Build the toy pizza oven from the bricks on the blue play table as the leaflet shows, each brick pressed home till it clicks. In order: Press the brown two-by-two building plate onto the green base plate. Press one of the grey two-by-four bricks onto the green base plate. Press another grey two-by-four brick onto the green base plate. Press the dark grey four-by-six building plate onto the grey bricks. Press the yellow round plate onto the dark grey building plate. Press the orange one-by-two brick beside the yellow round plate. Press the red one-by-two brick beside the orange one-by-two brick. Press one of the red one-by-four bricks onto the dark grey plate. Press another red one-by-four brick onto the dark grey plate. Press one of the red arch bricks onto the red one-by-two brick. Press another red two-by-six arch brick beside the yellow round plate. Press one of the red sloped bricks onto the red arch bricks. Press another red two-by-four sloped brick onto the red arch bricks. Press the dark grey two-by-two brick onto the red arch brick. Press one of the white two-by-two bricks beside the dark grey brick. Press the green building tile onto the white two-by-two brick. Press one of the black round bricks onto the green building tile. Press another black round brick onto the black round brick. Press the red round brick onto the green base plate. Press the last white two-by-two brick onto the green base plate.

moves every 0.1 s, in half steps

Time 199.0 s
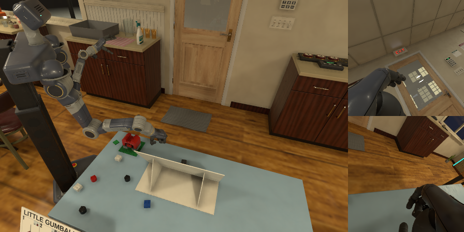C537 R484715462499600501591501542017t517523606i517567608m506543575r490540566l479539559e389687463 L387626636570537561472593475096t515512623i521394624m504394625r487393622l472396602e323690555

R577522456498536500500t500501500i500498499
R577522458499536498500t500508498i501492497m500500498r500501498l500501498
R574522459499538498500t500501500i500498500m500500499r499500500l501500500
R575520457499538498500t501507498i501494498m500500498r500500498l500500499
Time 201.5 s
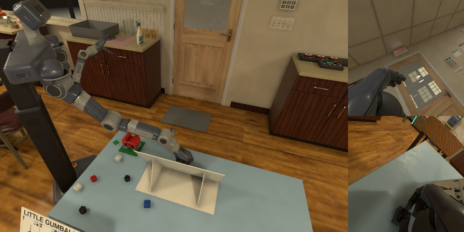C537 R520734442500600500598500482011t517528607i517565609m506543574r490540566l479539560e419669460 L387626636570537561472593475096t515512623i521394624m504394625r487393622l472396602e323690555

Rt501506497i501494497m500500497r500500497l501500497
Rt501508496i502492496
Rt500507497i501493497m500500497r500500497l501501497
Rm500500497r500500497l501500497
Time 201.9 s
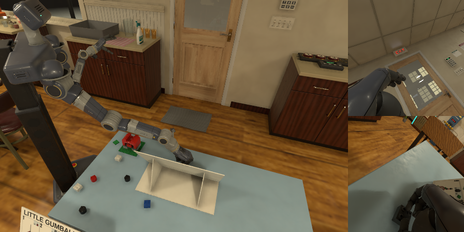C537 R520734442500600500598500482007t518531606i518563607m506543571r490540563l479539557e418669460 L387626636570537561472593475096t515512623i521394624m504394625r487393622l472396602e323690555

Rt500505498i500495498m500500497
Rt500503499i500496499m500500497r500500497l500500498
Rm500500497r500500497l500500498
R496496499i501496498m500500497
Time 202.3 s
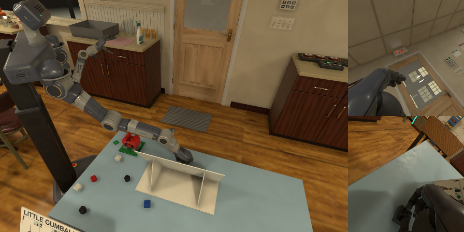C537 R520734442500600500598500482007t517531606i518563608m506543567r490540560l479539554e418669460 L387626636570537561472593475096t515512623i521394624m504394625r487393622l472396602e323690555

R489480501500496500500t501505498i501495498m500500497r500501498l500501498
R478462507500490500500i501494498
R452456517500478500500m500501498r499501498
R428458525500464500500t500506497i501494497r499501498l500501499
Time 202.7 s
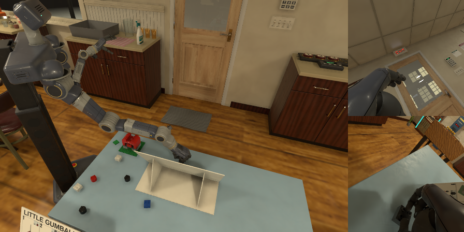C537 R515728444500600500600500491007t518531607i518562608m506543564r490541557l479540552e412674462 L387626636569537561472593475096t515512623i521394624m504394625r487393622l472396602e323690555

R412462529500458500500t500507497i501493496
R407466532500454500500t500508497i501492496m500501499r500502499l500501499
R407470534501452502500
R407470534501454502500t501509496i502491496
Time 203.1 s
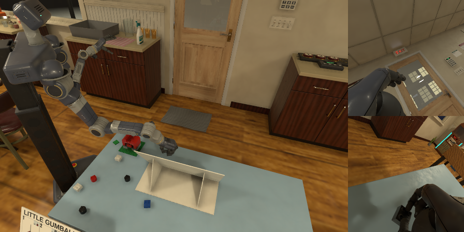C537 R497721450501600499598499520008t518531607i518562608m506545563r490542556l478541551e397683462 L386626636569537561472593475096t515512623i521394624m504394625r487393622l472396602e323690555

R405470531502454500500
R405470531501454502500
R406470530501454502500
R405472531501454502500
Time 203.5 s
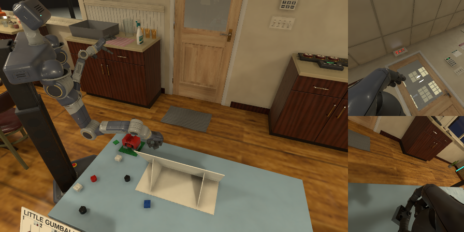C537 R475713458501600500583500556008t518531607i518562608m506545563r490543556l478542551e385688461 L387626636569537561472593475096t515512623i521394624m504394625r487393622l472396602e323690555

R405472531501454502500
R405474531501454502500
R405478531501454502500
R405482533501454502500
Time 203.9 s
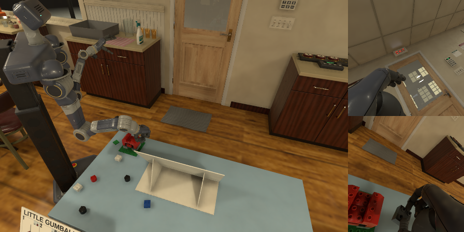C537 R456708465501600500563500578008t518531607i518562608m506545563r490543556l478542551e375690460 L387626636569537561472593475096t515512623i521394624m504394625r487393622l472396602e323690555

R410488531501456502500
R421496527501462502500
R446510519500474502500
R469520509500484500500
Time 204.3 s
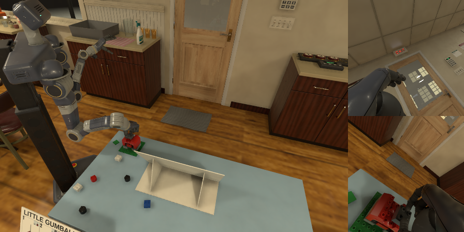C537 R437707472500600500535500594008t518531607i518562608m506545563r490543556l478542551e366690460 L386626636570537561472593475096t515512623i521394624m504394625r487393622l472396602e323690555

R487516503t500508497i501492496
R496506499501498502500t500505498i501495497
Rm500500501l500500501
Rt500504498r500500501
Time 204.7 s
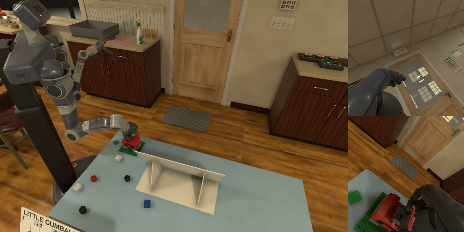C537 R436709472499600500532500595008t518531607i518562608m506545563r490543556l478542551e365690460 L387626636570537561472593475096t515512623i521394624m504394625r487393622l472396602e323690555

Rm500500502
R500500500r500499501l501499501
R501502502498500500500
R501506502
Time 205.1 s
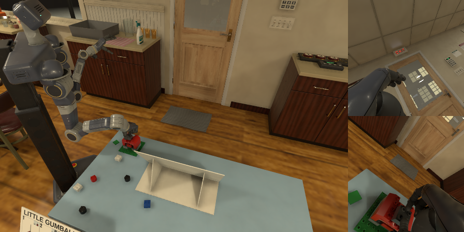C537 R436709472499600500532500595008t518531607i518562608m506545565r490542557l478541552e365690460 L387626636570537561472593475096t515512623i521394624m504394625r487393622l472396602e323690555

R500508500
R499510498
R499508498
hold
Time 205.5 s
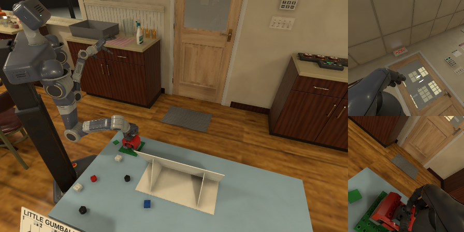C537 R436711472499600499532501595008t518531607i518562608m506545565r490542557l479541552e364690460 L387626636570537561472593475096t515512623i521394624m504394625r487393622l472396602e323690555

R498500500
hold
Rt500505498i500495498
R498500500l500501500
R498506500m500500499r500501499
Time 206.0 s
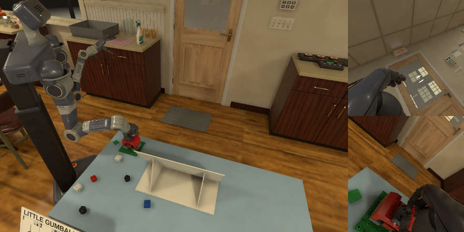C537 R436712472499600499532501595008t518531607i518562608m506545565r490542557l479541552e364690460 L387626636570537561472593475096t515512623i521394624m504394625r487393622l472396602e323690555

R498512500t500506497l500501499
R498514500t500505498i501496498
R499512498
R499508498m500500501r500499501l501499501
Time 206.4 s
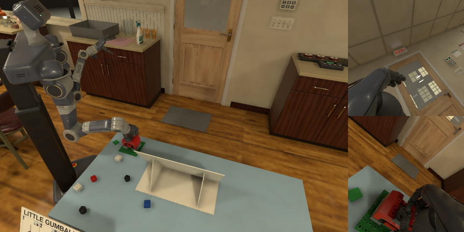C537 R436715472499600499532501595008t518531607i518562608m506545564r490543557l478542551e363690460 L387626636570537561472593475096t515512623i521394624m504394625r487393622l472396602e323690555

R498504500
R498502500
hold
hold
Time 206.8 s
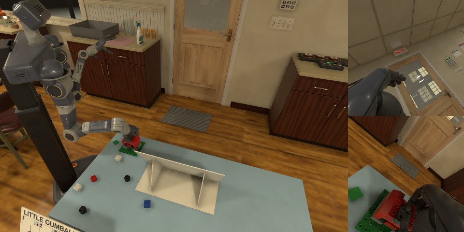C537 R436715472500600499532501595008t518531607i518562608m506545565r490542558l479541552e362690460 L387626636570537561472593475096t515512623i521394624m504394625r487393622l472396602e323690555

R500504500i501495498
R500508500
R498510500t500506497i501494497m500500499r499501499l500501499
R498514500i501493497
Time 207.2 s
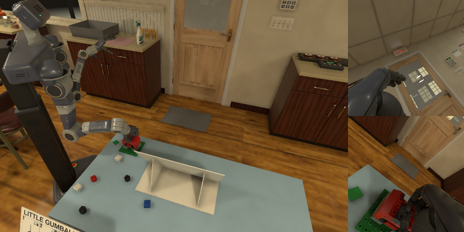C537 R436716472500600499532501595008t518531606i518563608m506545564r490542557l479541552e362690460 L386626636570537561472593475096t515512623i521394624m504394625r487393622l472396602e323690555

R498518500t500507497m500500498
R499518498t500508497i501491496r500501499
R498520500t500509497
R500522500
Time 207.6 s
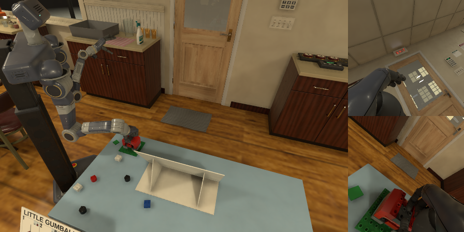C537 R436717472500600500532500595008t518531606i518562607m506545563r490543556l478542551e362690460 L386626636570537561472593475096t515512623i521394624m504394625r487393622l472396602e323690555

hold
hold
hold
R498510500t500505499i501496499
R498500500t500501500i500499500
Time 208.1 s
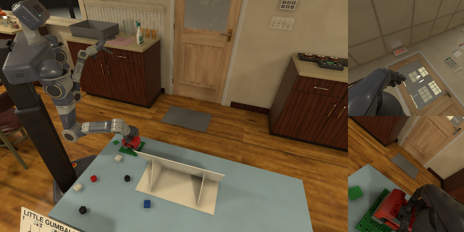C537 R436717472500600500532500595008t518531606i518562607m506545563r490543556l478542551e362690460 L386626636570537561472593475096t515512623i521394624m504394625r487393622l472396602e323690555

R500496500t500498500i500501500
R500494500t500497500i500502499
Ri500502500
R496492499t500499500m500499503r500499502l500499501
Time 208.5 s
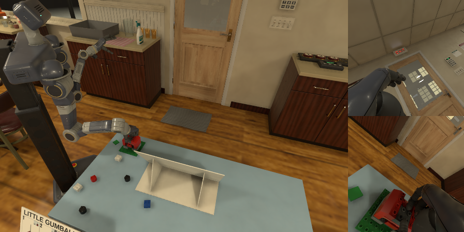C537 R436716472499600499532501595012t518528606i518564607m506545563r490543556l478542551e362690460 L387626636570537561472593475096t515512623i521394624m504394625r487393622l472396602e323690555

R496476499i500502501m500499507r500497504l500498504
R498460500t500499500m500498507r500499503l500499503
R500456498m500499507r500497504l501499505
R500458498i499501500m500500505r500498504l501499504
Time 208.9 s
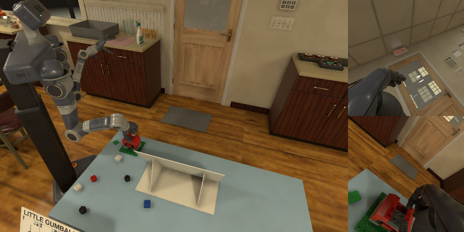C537 R436708472500600499532501595012t518527606i518566607m506543571r490540561l478540556e365690460 L387626636569537561472593475096t515512623i521394624m504394625r487393622l472396602e323690555

R498474500l501499504
Rr500500502
Rr500500502
Rm500500501l500500501
Rr500501502
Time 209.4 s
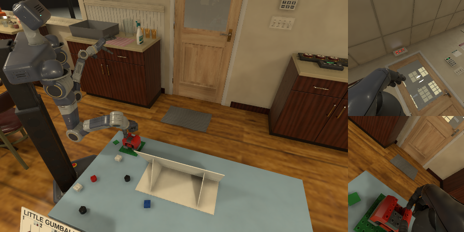C537 R436706472500600499532501595013t518527606i517567607m506543574r490539565l479539559e367690460 L387626636570537561472593475096t515512623i521394624m504394625r487393622l472396602e323690555

B500501494
B499503484
B498506473
R498498500 B497508463
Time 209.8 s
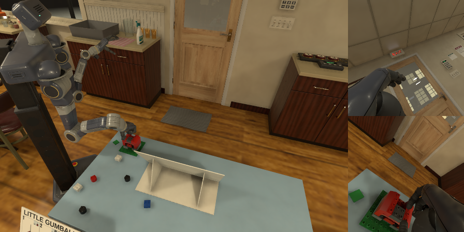C537 R434706468499600499536501593013t518527606i517567607m506543574r490540566l479539560e364690459 L392626634572538558471593477096t515512623i521394624m504394625r487393622l472396602e325690556

B496510453
B496511444
B496513437
B495514431
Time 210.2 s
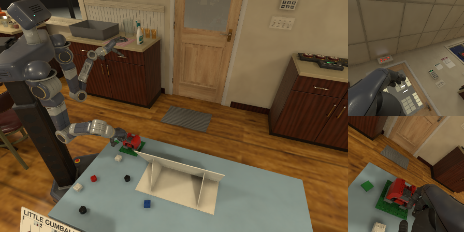C537 R422706452499600500553501585013t518527606i517567607m506543574r490540566l479539560e354690457 L413626623582537543467593483096t515512623i521394624m504394625r487393622l472396602e331690559

B495515426
B495515424
B495516423
B495516423
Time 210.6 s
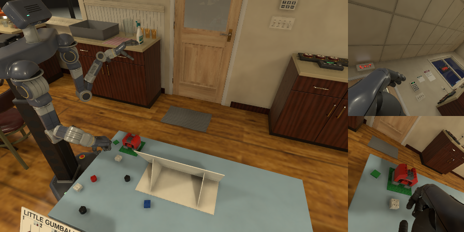C537 R404706436499600500572501570013t518527606i517567607m506543574r490540566l479539560e339690457 L435626604590537523464593491096t515512623i521394624m504394625r487393622l472396602e340690561

B495515425
B495514430
B495513435
B496512442
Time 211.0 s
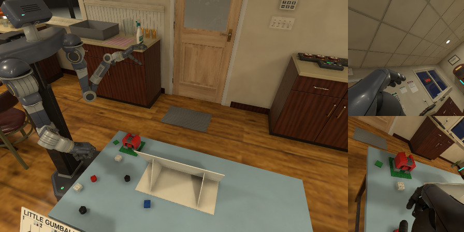C537 R385705425499600500585501553013t518527606i517567607m506543574r490540566l479539560e325690459 L451626583593537503463593499096t515512623i521394624m504394625r487393622l472396602e349690561

B497510450
B497508460
B498506470
B498504481
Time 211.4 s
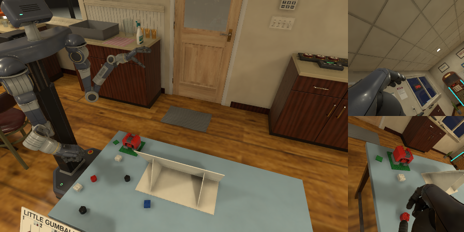C537 R374705421499600500590501543013t518527606i517567607m506543574r490540566l479539560e318690462 L457626571592537493463593503096t515512623i521394624m504394625r487393622l472396602e355690560

B499502492
hold
hold
hold
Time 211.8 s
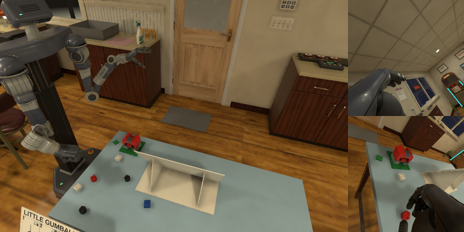C537 R374706421499600500590501543013t518527606i517567607m506543574r490540566l479539560e317690463 L458626570592537492463593503096t515512623i521394624m504394625r487393622l472396602e355690560

R500494488500506500500
R502494477500514500500
R503514467500530500500
R505536459500544500500
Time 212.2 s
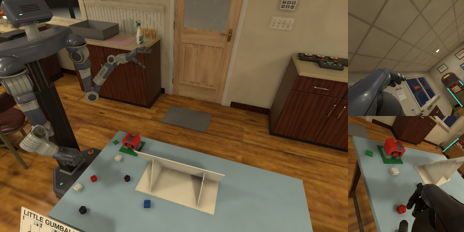C537 R375707416499600500596501527013t518527606i517567607m506543574r490540566l479539560e318690462 L458626570592537492463593503096t515512623i521394624m504394625r487393622l472396602e355690560

R505546455499552498500
R505550455499556498500
R506554456499556498500
R507556458497556499500
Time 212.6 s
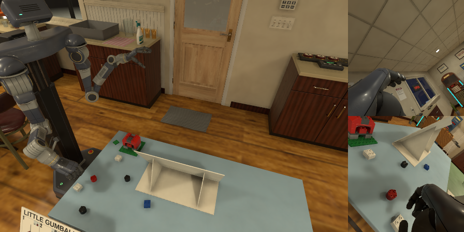C537 R376717407499600501600501491013t518527606i517567607m506543574r490540566l479539560e313690467 L458626570592537492463593503096t515512623i521394624m504394625r487393622l472396602e355690560

R507552465497552499500
R504548472499546498500
R501542483499534498500
R500532493497522499500
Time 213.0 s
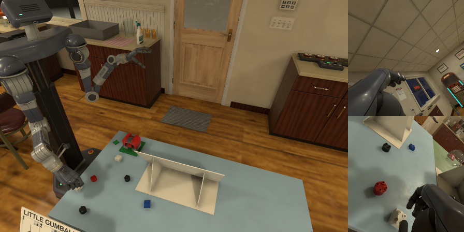C537 R377729400500600501590500457013t518527606i517567607m506543574r490540566l479539560e309690470 L458626570592537492463593503096t515512623i521394624m504394625r487393622l472396602e355690560

R499518498
hold
hold
hold
R498506501500502500500
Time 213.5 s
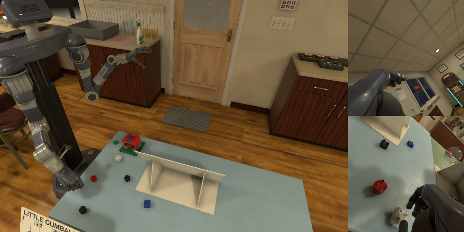C537 R377731400500600500589500454013t518527606i517567607m506543574r490540566l479539560e308689471 L458626570592537492463593503096t515512623i521394624m504394625r487393622l472396602e355690560

R498512501
R498514501
R498512501
R498508501
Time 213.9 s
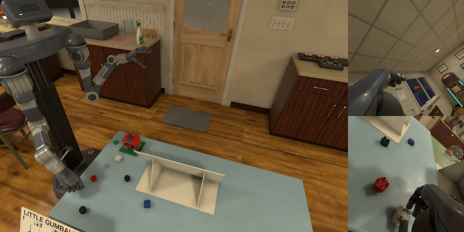C537 R377734400500600500589500453013t518527606i517567607m506543574r490540566l479539560e307689471 L458626570592537492463593503096t515512623i521394624m504394625r487393622l472396602e355690560

hold
hold
Rt500504500i501496500
Rt500505500
Ri501495500
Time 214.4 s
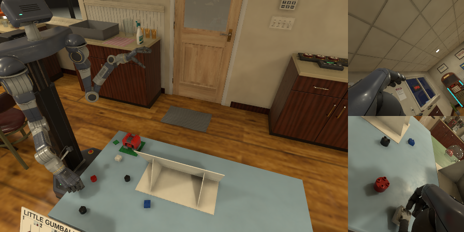C537 R377734400500600500589500453009t518530606i518564607m506543574r490540566l479539560e307689471 L458626570592537492463593503096t515512623i521394624m504394625r487393622l472396602e355690560

Ri500502500
Rt500498500i499500500
Rt500500499i500497499m500500499r500500499l500500499
Rt500504498i501493498m500500497r500500497l501500497
